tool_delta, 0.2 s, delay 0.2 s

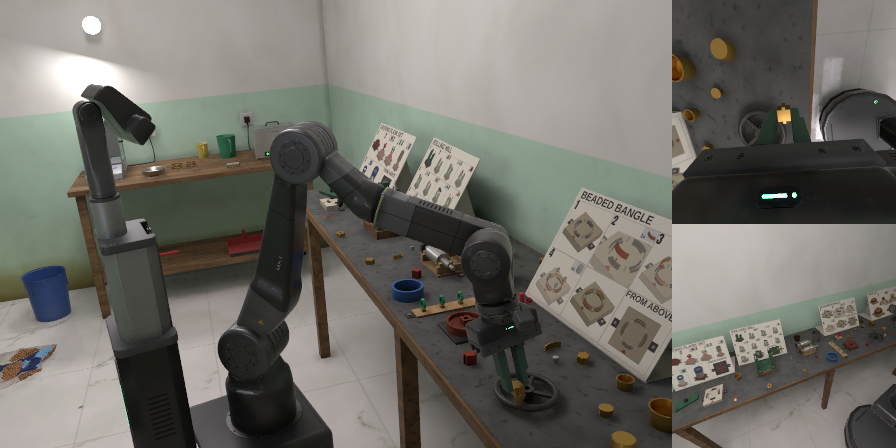R 256 588 862, 19 98 -10, -94 15 -31, 19. Base. Camera 688, -2 32 95, 100 8 0

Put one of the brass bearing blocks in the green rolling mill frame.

R506494487525524500481
